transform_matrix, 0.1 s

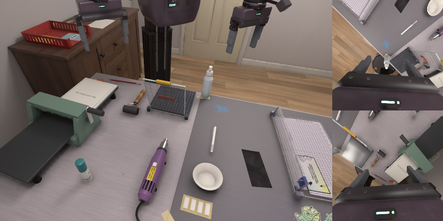R 403 -425 316, 0 0 -100, 0 -100 0, 110. L 574 -25 295, 0 0 -100, -2 -100 0, 93. Camera 995 -544 564, -64 36 -67, 47 88 2
right matrix: 1.000 0.000 -0.003 0.403 0.000 -1.000 0.003 -0.425 -0.003 -0.003 -1.000 0.316; gripper: 0.110
left matrix: 1.000 -0.024 -0.001 0.574 -0.024 -1.000 0.003 -0.025 -0.001 -0.003 -1.000 0.295; gripper: 0.093

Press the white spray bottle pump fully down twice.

right matrix: 1.000 0.000 -0.001 0.403 0.000 -1.000 0.002 -0.425 -0.001 -0.002 -1.000 0.316
left matrix: 0.994 -0.112 -0.002 0.551 -0.112 -0.994 0.004 -0.024 -0.002 -0.004 -1.000 0.283; gripper: 0.053
